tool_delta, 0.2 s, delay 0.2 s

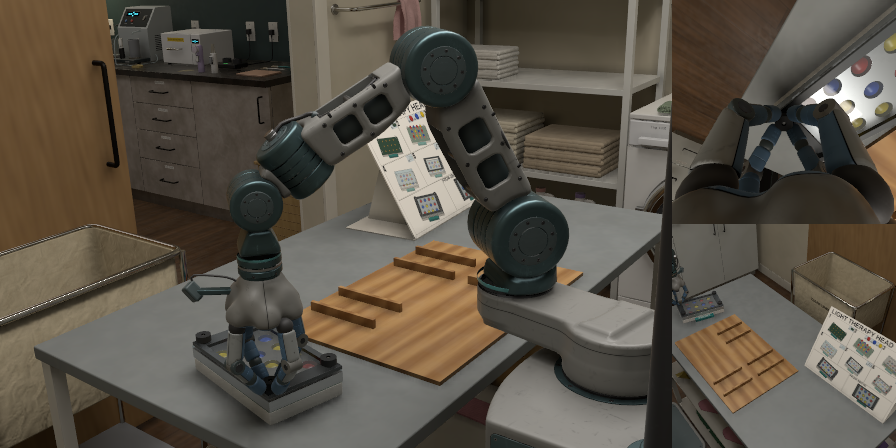R -121 565 1013, 0 100 0, 75 0 66, 18, tips 0 -19 157, 19 0 157, 0 19 157, -19 0 157. Base. Camera 634, -2 32 95, 100 5 0

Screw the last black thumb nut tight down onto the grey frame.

R500500498500500498508t500495500i505500500m500505500r495500500 B500500500
